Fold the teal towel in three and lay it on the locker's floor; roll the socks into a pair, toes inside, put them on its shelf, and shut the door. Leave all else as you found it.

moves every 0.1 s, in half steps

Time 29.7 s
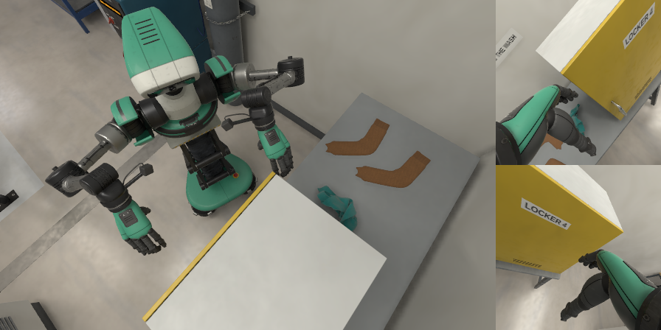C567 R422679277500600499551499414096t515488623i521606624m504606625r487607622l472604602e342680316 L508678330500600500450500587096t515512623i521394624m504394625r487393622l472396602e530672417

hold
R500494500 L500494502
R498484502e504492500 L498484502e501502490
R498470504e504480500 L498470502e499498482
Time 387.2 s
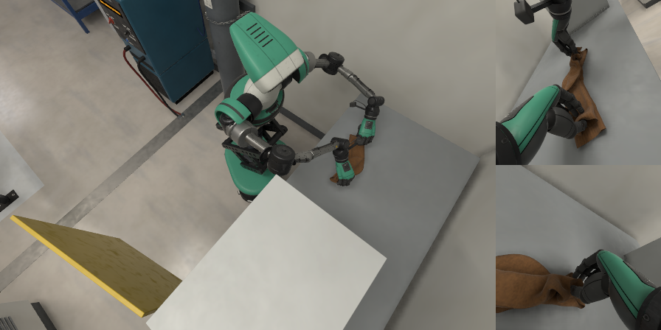C567 R605790356502600497540497409015t515531625i521561625m504561625r488561621l472563609e521712346 L633793412498600494523506597014t514469625i521440625m504438625r487439622l472437609e602753511

Ri500501500r500501500
R498498500t500497500i500503500m500503500r500504500l500504500 Lt500503500i500496500m500497500r500496500l501496500
Li500497500
R500498500 Ll500497500
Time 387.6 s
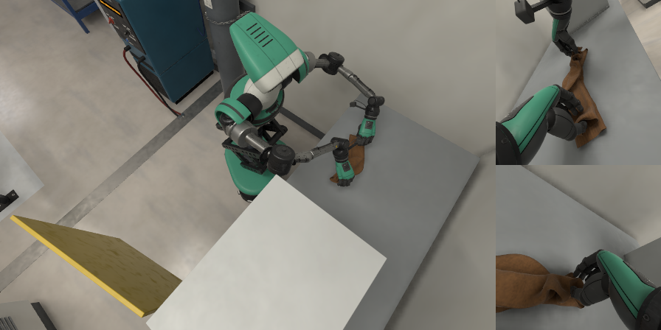C567 R604790356502600497540497409019t515529624i521564625m504564625r487565622l472567609e520712346 L633793412498600494523506597020t514470624i521436625m504436625r487435622l473433609e602753511

R500498500
R500496500t500496500i500504500m500504500r500503500l500503500 L500496500t501504500i500496500m500496500r500497500l500496500
R500494500t500499500i500501500m500501500r500501500l500501500 L500494500t501501500i500499500m500499500r501500500l500499500
R500486500t500495500i500506500m500505500r500505500l500505500 L500486500t500505500i500495500m500495500r500495500l500495500
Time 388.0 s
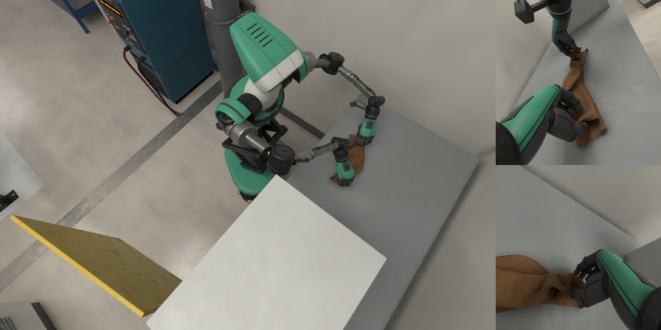C567 R605789356502600497540497409025t515527624i521567625m504567625r487568622l472569609e520712346 L633792412498600494523506597025t515473624i521433625m504433625r488433622l472430609e602753511

R500474500t500499500i500501500m500501500r500501500l500501500 L498476500t500501500i500499500m500499500r500498500l500499500e504486502
R494460500498496500500t500497500i500503500m500503500r500503500l500503500 L498464498t500506500i500494500m500494500r500494500l500495500
R486450497498492498500t500499500m500501500r500501500l500501500 L496456494500502500500t500501500i500499500m500499500r500499500l500499500
R471448490496486498500t500498500 L493454487500506500500t500506500i500495500m500495500r500495500l500495500
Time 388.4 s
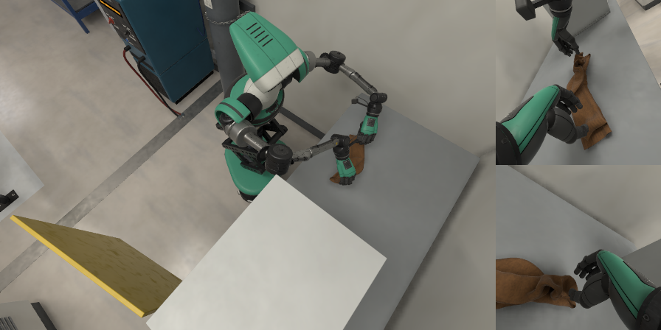C567 R603782356502600496543496410030t515524624i521570625m504570625r487570622l472572609e518708345 L632786412498600494523506597033t515477624i521429625m504429625r488428622l472427609e603750511

R455450484494478496500t500499500 L488452477500510500500t500501500i500499500m500499500r500499500l500499500
R438454481492470495500e420460456 L484454471500512500500t500506500i500495500m500495500r500495500l500494500
R430456478492466495500e402464454 L481454467502514498500t500501500i500499500m500499500r500499500l500499500
R426456478492464495500e390472455 L479456466502516498500t500505500i500495500m500495500r500495500l500495500
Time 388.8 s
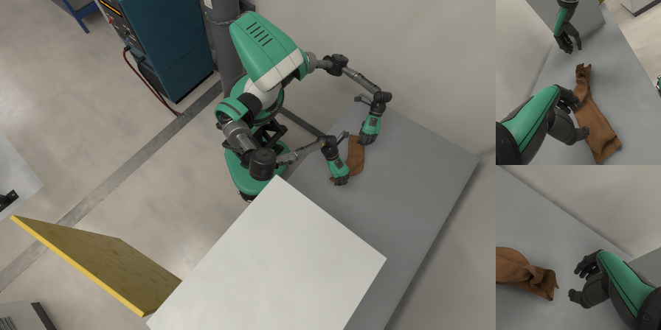C567 R591771352508599491561488422031t515523624i521570625m504570625r487571622l472572609e502701337 L629775406498600495532506595041t515481624i521425625m504425625r487425622l472422609e606749504

R424462476492462495500e382484459 L479460464502516500500t501500500i500499500m500499500r500499500l500499500
R426464476491462493500 L477466458500514500500t500505500i500495500m500495500r500495500l500495500
R426470474493462491500 L470472450500514498500t500501500i500499500m500499500r500499500l500498500
R422480474495464490500 L463484445502514498500t500506500i500495500m500495500r500495500l500495500
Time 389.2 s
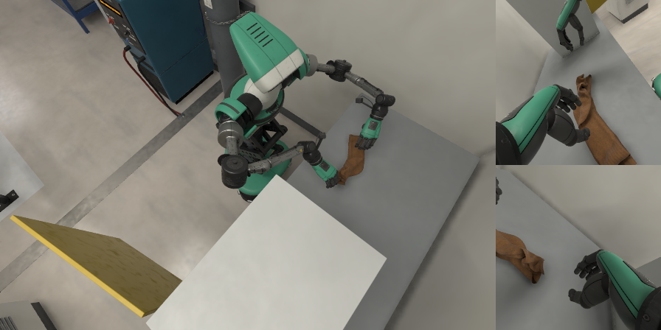C567 R576764347516598488579480442031t515523624i521570625m504570625r487571622l473572609e477700329 L624769397498600496542505591048t515484624i521421625m504421625r487421622l472418609e609750494

R422484474495464490500 L459492441504512498500t500501500i500499500m500499500r500499500l500498500
R424488474497462490500 L459496439502512498500t500505500i500495500m500495500r500495500l500496500
R424488474497462490500 L459498439502512500500t500501500i500499500m500499500r500499500
R424488472497464490500 L459496439502512500500t500505500i500495500m500495500r500495500l500496500
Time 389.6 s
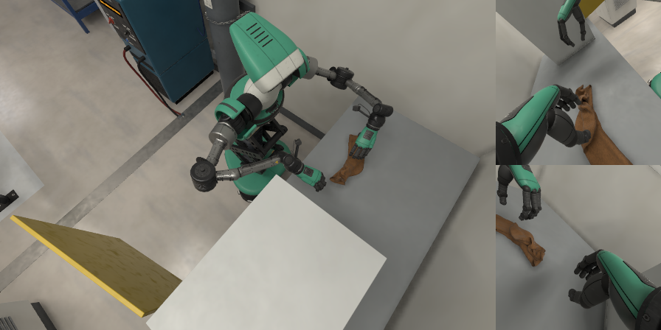C567 R562762342525596491589473462031t515523624i521570625m504570625r487571622l473572609e447711330 L616768386499600498549503587056t515488624i521418625m504417625r487417622l472414609e609750481

R424486472495464488500 L459496439502512498500t500502500i499500500m500499500r500499500
R426488474497464488500 L461496439502512498500t500505500i500495500m500495500r500495500l501497499e497488440
R430488474497466490500 L461498443502512498500t500504500
R442490477497472492500 L468498454502510498500
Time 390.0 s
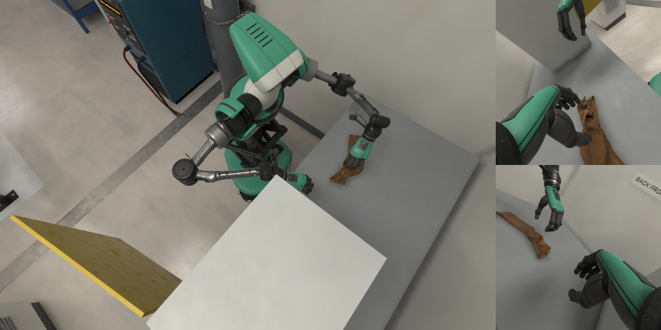C567 R548760337534594495593465485031t515523624i521570625m504570625r487571622l473572609e424729341 L608768374500600500556500583064t515493624i521413625m504413626r487413622l473410609e609748469

R459494483498480494500 L477498468500508498500
R477496492498488498500 L489498483
R492498497
L500500500
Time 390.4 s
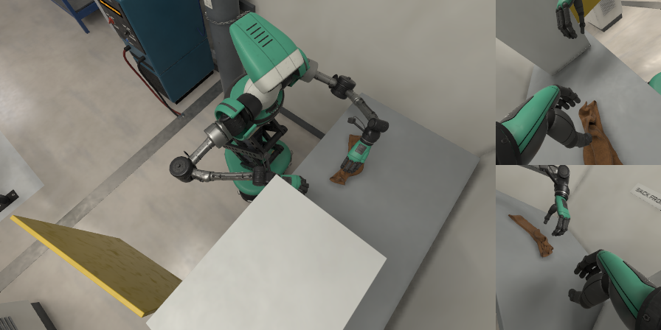C567 R542758335537593497593463495031t515523624i521570625m504570625r487571622l473572609e419734346 L605768369500600500559500581067t515494624i521412625m504412625r487412622l473410608e608747464

L500500500
Ll500501501
L498504494502500500500t500502500i500499500m500499500r500499500
L493514487504498498500t500501500l499500500
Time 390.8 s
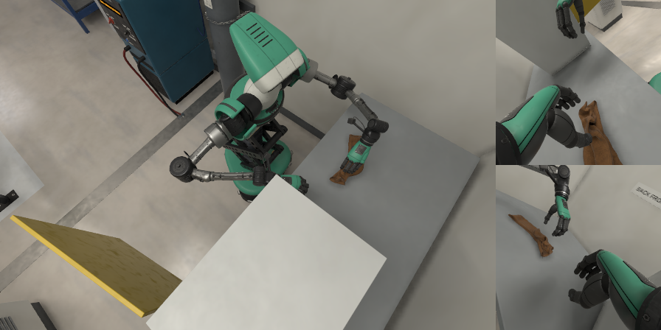C567 R542759335537593497593463495031t515523624i521570625m504570625r487571622l473572609e419734346 L605768368500600501559499581068t515495624i521412625m504412625r487411622l473410609e607748463

L486530473508496495500t500502500i500498500m500498500r500498500l500498499
L477548458513496491500
L472558450515496491500l500499500
L472564450515496491500
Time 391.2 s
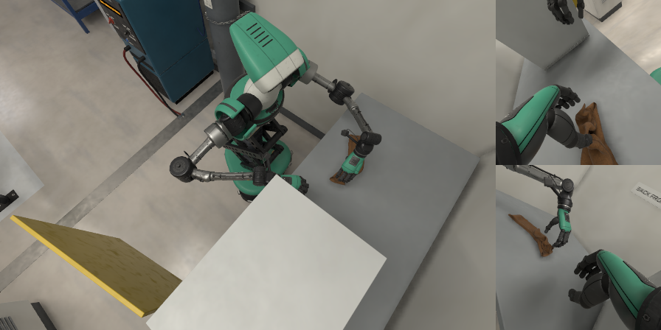C567 R542759335537593497593463495031t515523624i521570625m504570625r487571622l473572609e419734346 L601778361505599510556489582071t515496624i521410625m504410625r487410622l472408608e604748455

L481562463511496491500
L490558481507496493500
L498552496
L502546506
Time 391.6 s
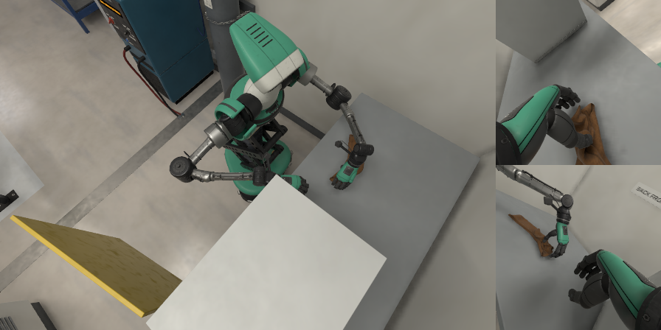C567 R542759335537593497593463495031t515523624i521570625m504570625r487571622l473572609e419734346 L599789357508598515554483582071t515496624i521410625m504410625r487410622l472409608e601750449

L505536508l500499500
L504524506
L502514504
hold
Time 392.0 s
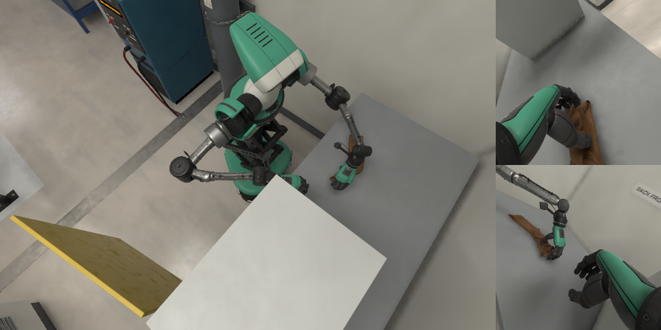C567 R542759335537593497593463495031t515523624i521570625m504570625r487571622l473572609e419734346 L599794358509599514554483582071t515496624i521410625m504410625r487410622l472409609e600753451

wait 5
Lm501500500
hold
L502500502
L504492500
L508486497
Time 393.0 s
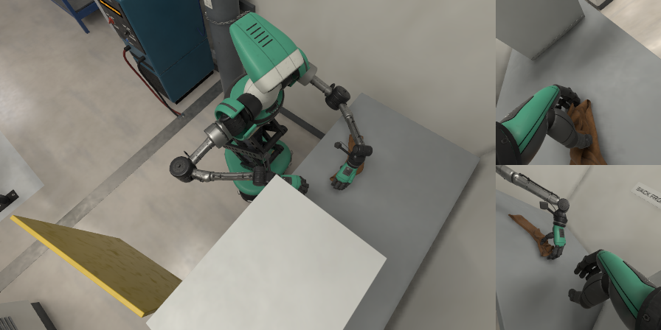C567 R542759335537593497593463495031t515523624i521570625m504570625r487571622l473572609e419734346 L600794358509599514554483582071t515496624i521410625m505410625r487410622l472409609e600753451

L511488493
L511500493m499500500
L508512497
L502514500
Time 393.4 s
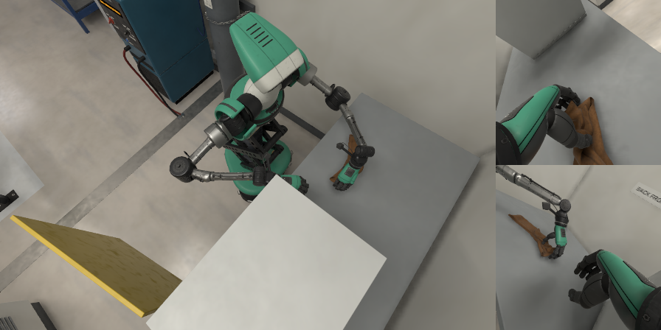C567 R542759335537593497593463495031t515523624i521570625m504570625r487571622l473572609e419734346 L602794357509599515554483582071t515496624i521410625m504410625r487410622l472409609e600752450

L500510500
hold
hold
Li500501500m500500501r500503500l500502501
Lt501491500i500505500m500502500r500507500l500505501
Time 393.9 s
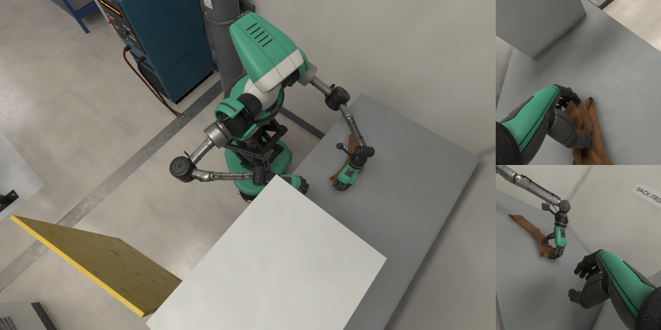C567 R542759335537593497593463495031t515523624i521570625m504570625r487571622l473572609e419734346 L602794357508599514554484582070t515496624i521411625m504411625r487411622l472410609e600752450

Lt501477499i499512500m500506500
Lt502464495i499519499m500511499r500505500l500504500
Lt503460488i499523496m500516498r500506500l500506499
L500502502t502474491i500519496m500516498r500511500l500511500
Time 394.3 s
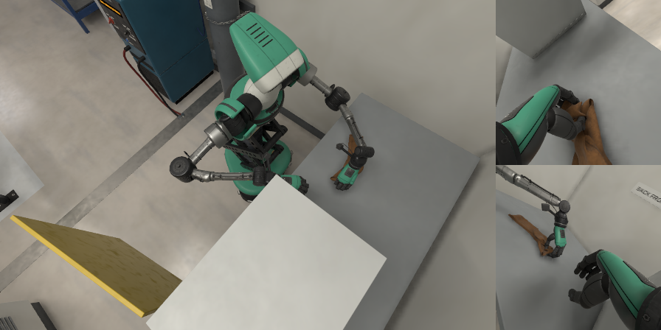C567 R542759335537593497593463495031t515523624i521570625m504570625r487571622l473572609e419734346 L602795357509599514554483582020t517461620i520431624m504422624r487418622l473417609e600752450

Lt501492497i500510498m500512499r500513500l499510500
L500500500t499505503i500502500m500504500r500507500l500506500
Lt498519506i500492502m500494502r500497500l500497500
L500500500t498529506i501484502m500487502r500490500l501492500
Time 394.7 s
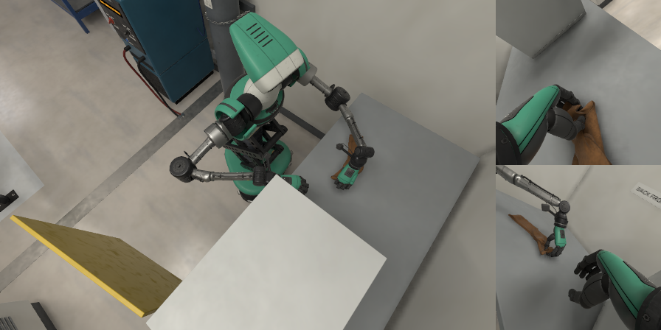C567 R542759335537593497593463495031t515523624i521570625m504570625r487571622l473572609e419734346 L602795357509599515554483582020t516465621i520432624m504428624r487426622l472424610e600752450

Lt498527505i501484502m500488502r500490500l500491500
Lt499517502i500489501m500492501
Li500492500m500495500
Li500494500m500496500
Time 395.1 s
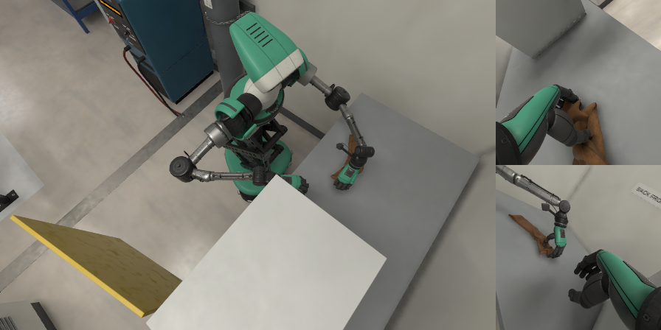C567 R542759335537593497593463495031t515523624i521570625m504570625r487571622l473572609e419734346 L602795357509599514554483582052t515487625i521420625m504419625r487418622l472417609e600752450

Li500495500m500497500
Li500495501
Lt500497500i500499501m500500501r500502500l500501500
Lt500495499i500502500r500506500l500505500
L500506500t501480497i500510499m500505499
Lt503467491i500518497m500510498r500505500l500505500
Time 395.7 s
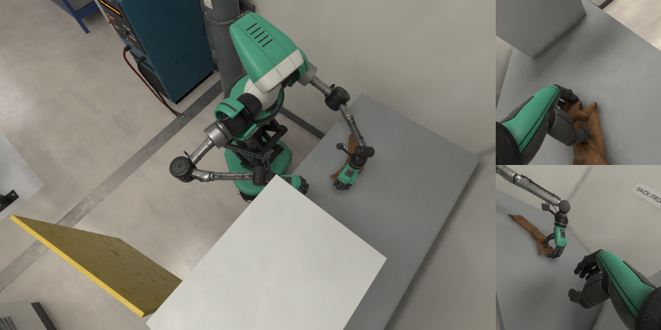C567 R542759335537593497593463495031t515523624i521570625m504570625r487571622l473572609e419734346 L602795357508599514554484582044t515480624i521423625m504419625r487423622l472421609e600752450

Lt503470491i500518496m500511498r500504500l500505500
Lt501487496i500510498m500509499r500507500l500507500
Lt499501502i500502500m500504500l500506500
Lt499510504i500497501m500500501r500502500l500501500
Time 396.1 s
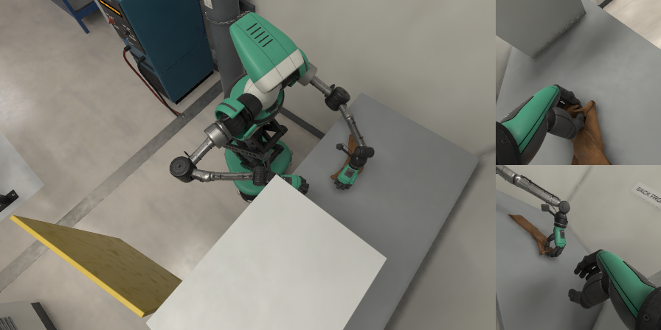C567 R542759335537593497593463495031t515523624i521570625m504570625r487571622l473572609e419734346 L602795357509599515554483582008t517456618i521437623m504431623r487430622l472428609e600752450

L498500500t498520506i500491502m500495502r500496500l500496500
Lt498522505i500488502m500494502r500494500l500494500
Lt499516503
Li500493501m500495501
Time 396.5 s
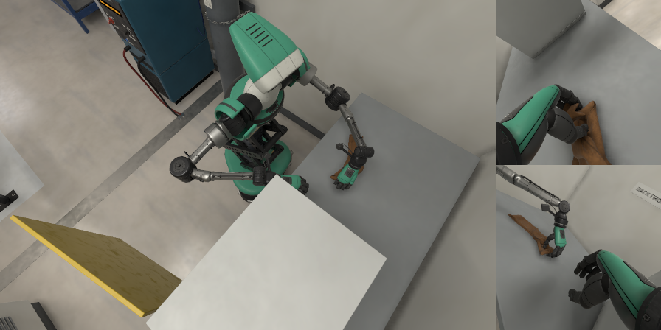C567 R542759335537593497593463495031t515523624i521570625m504570625r487571622l473572609e419734346 L602795357509599514554483582036t515479624i521428625m504427625r487425622l472423610e600752450

Lt500503500i500494501
Lm500496501
Li500494501
hold
Lt500497500i500499500m500499500r500504500l500503500
Lt501487498i500506499m500503499r500506500l500506500
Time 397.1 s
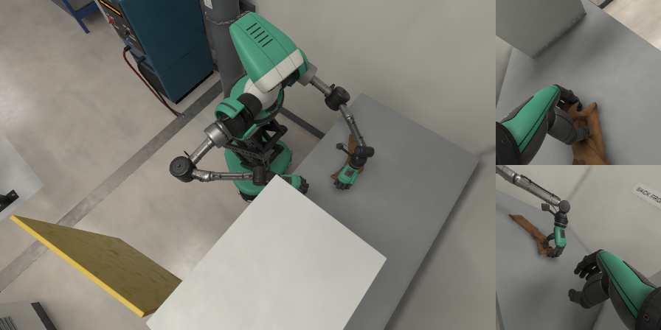C567 R542759335537593497593463495031t515523624i521570625m504570625r487571622l473572609e419734346 L602795357508599514554483582040t515481624i521426625m504425625r487425622l472423610e600752450

L500506500t502477495i500511498m500506499
Lt502476493i500513497m500508498r500504500l500504500
Lt502479493i500513497m500508499r500504500l500504500
Lt500492498i500507499r500505500l500505500
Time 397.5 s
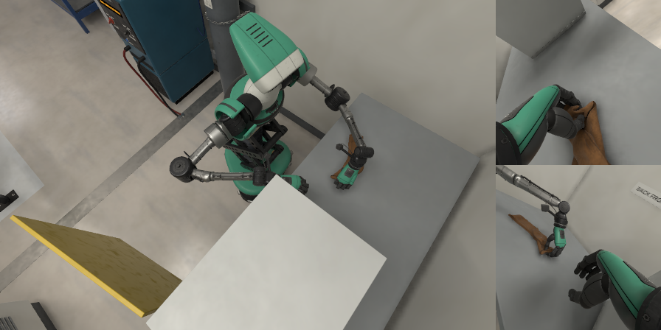C567 R542759335537593497593463495031t515523624i521570625m504570625r487571622l473572609e419734346 L602796357509599515554483582006t517456619i521438623m504433623r487432622l472430610e600753450

Lt500501501i500503500r500505500l501505500
L500500500m500503500r500505500l501505500
Lt500495499i499507499m500504500r500504500l500504500
Lt501488495i499510497m500506499
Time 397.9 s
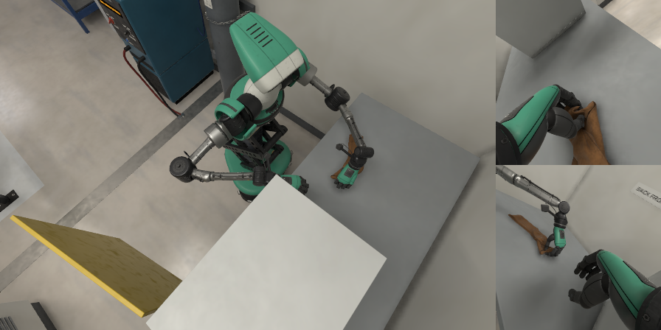C567 R542759335537593497593463495031t515523624i521570625m504570625r487571622l473572609e419734346 L602796357509599515554483582005t517458620i521439624m504436624r487438622l473436610e600752450

Lt501485494i499511497m500506499r500502500l500502500
L500502500t503475487i500518493m501509497r500503500l500503500
Lt503476487
Lt504472483i499521491m500510496r500503500l500503500
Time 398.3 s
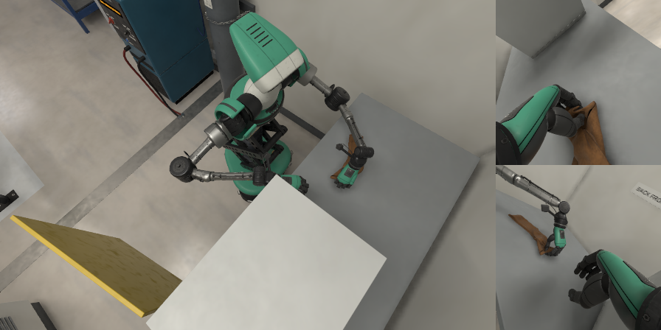C567 R542759335537593497593463495031t515523624i521570625m504570625r487571622l473572609e419734346 L602796357509599514554483582001t518456620i522440624m505440624r487441622l472440610e600752450

L500504502t503471482i498522491m500510496
Lt503471482r500502500
Lt503470482i498524490m501510496r500502499l500502500
Lt502469482r500502499
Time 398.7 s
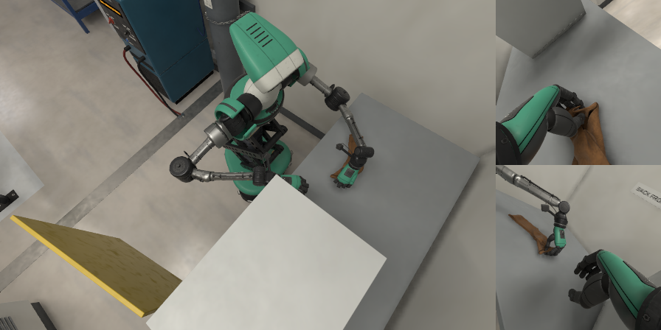C567 R542759335537593497593463495031t515523624i521570625m504570625r487571622l473572609e419734346 L602796357508599514554483582000t518455620i524440625m504441624r487444622l472442610e600752450

Lr500502500l500502500
Lt503469481i496525489m500511495r500502500
Lt504469481i497526489l500502500
L500506500
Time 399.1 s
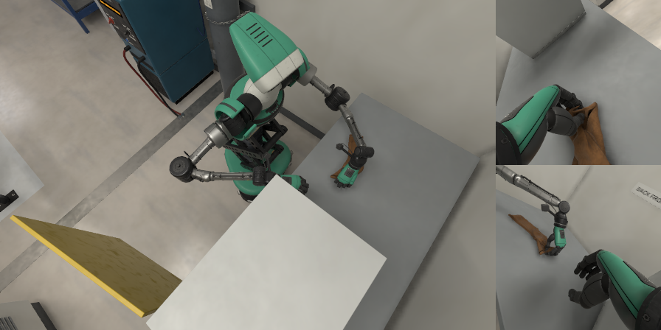C567 R542759335537593497593463495031t515523624i521570625m504570625r487571622l473572609e419734346 L602795357508599514554484582000t517455621i523439626m504442624r487446622l472444610e600752450

Lm501512495r500501500
L502504502498500500500t504468480i497527488
L504500504492500505500r500501500
L507492507485502509500r500501500l500501500e510508529
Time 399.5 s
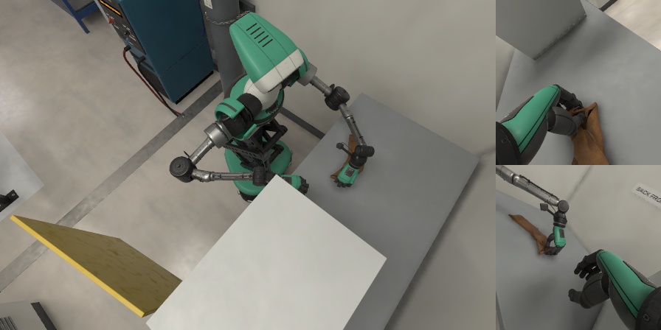C567 R542759335537593497593463495031t515523624i521570625m504570625r487571622l473572609e419734346 L602795357507599512554486583000t517455621i523439626m504442625r487446622l472445610e600753451

L509482511477504516500m501512495
L509474513471504518500r500501500
L511474515470504521500t504467479
L515474517468504521500r500501500
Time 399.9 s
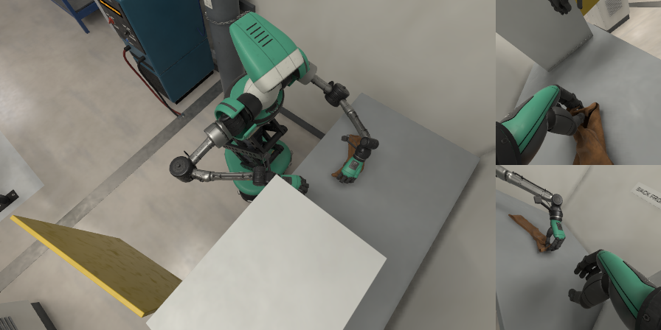C567 R542759335537593497593463495031t515523624i521570625m504570625r487571622l473572609e419734346 L604790359494599491557511581000t518454621i524439626m505442625r487447622l472446610e602757459

L518476521468504523500
L522480526468504523500m500513494l500501500
L527484532470502524500i496528487r500501500
L531488536470502524500
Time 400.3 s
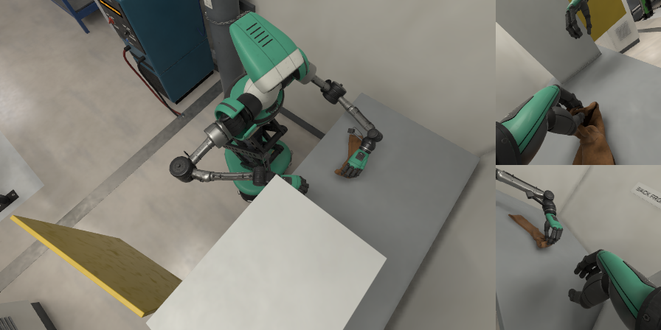C567 R542759335537593497593463495031t515523624i521570625m504570625r487571622l473572609e419734346 L608786364478593470555538575000t517453621i522438626m504443625r487448622l472446610e601763468

L533490537470502524500
L535498539470500522500i498529487
L537510541470500522500
L538520543472502520500
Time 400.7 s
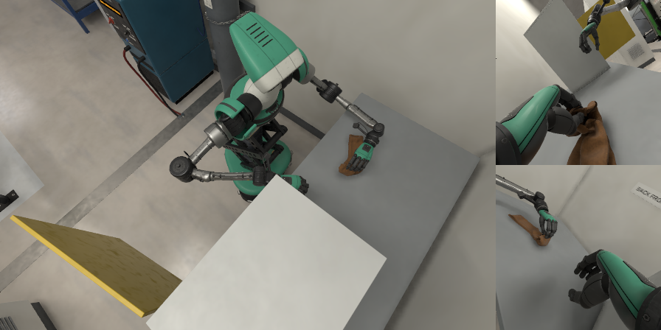C567 R542759335537593497593463495031t515523624i521570625m504570625r487571622l473572609e419734346 L615786371464579451547561563000t517453620i521438627m504443625r487448622l472447610e599768474

L538526543474502520500
L531524536479500516500
L520520524487500511500t504469480
L509510513495500506500
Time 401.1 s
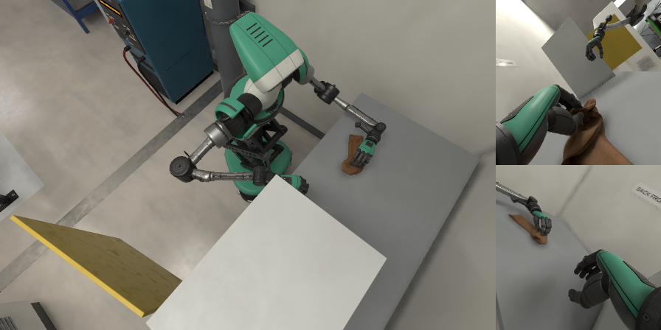C567 R542759335537593497593463495031t515523624i521570625m504570625r487571622l473572609e419734346 L620789377456568441541573554000t517452620i521438627m504443625r487448622l472447610e596772475

L502504504498500502500i498530486
hold
hold
hold
L502500504
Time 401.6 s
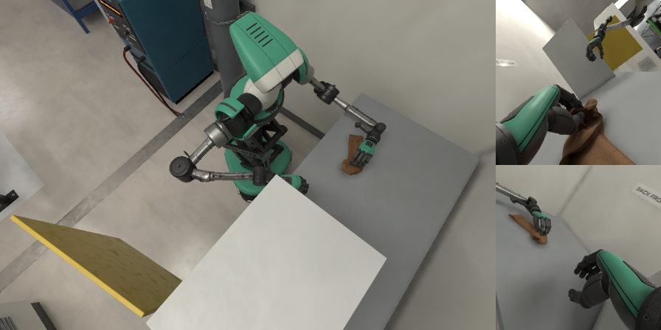C567 R542759335537593497593463495031t515523624i521570625m504570625r487571622l473572609e419734346 L620790377456567441541574554000t518452620i523438627m504443625r487448622l472447610e596772475

L507502507t502475486i497526489m500510495r500499500l500499500
L509502509t499495498i497512495m500502498r500493500l500494500
L509502509t498510503i500506498m500499499e508492503
L509500509502500500500t499519504i503498499m501492500r501491499l500489500e508492505
